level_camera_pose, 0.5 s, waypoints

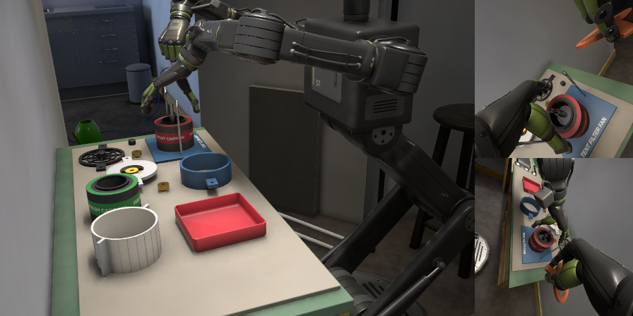R -176 289 1416, 0 100 1, -29 1 -96, 5, tips 15 31 125, 17 56 127, 7 45 63, -10 43 56, -22 42 51. L -191 370 1258, 0 100 -1, 99 0 -13, 96, tips 15 19 119, 21 -114 120, 4 -113 121, -13 -114 118, -28 -111 97. Base. Camera 486, -2 38 93, 100 4 0
R456572604500600501471501404005t500500500i500500500m500500500r500500500l500500500 L452593565500600499599500487096t500500500i500500500m500500500r500500500l500500500 B500500500

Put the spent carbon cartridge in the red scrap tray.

R456573604500600501471501404000t501515496i502484494m500500501 L452600565500600499599500487096t500493504i500509505m500506504r500506503l500509506
